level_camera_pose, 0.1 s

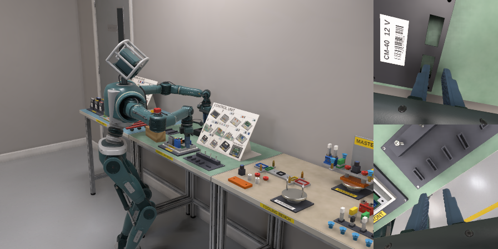R 2 777 2215, 0 100 0, 23 0 -97, 25. L 141 801 2799, 0 100 0, -59 0 81, 21. Base. Camera 880, 0 28 96, 100 0 0
R500694804500600500523500403025 L535700950500600500441500581021 B500500500

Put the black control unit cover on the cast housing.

L536700950
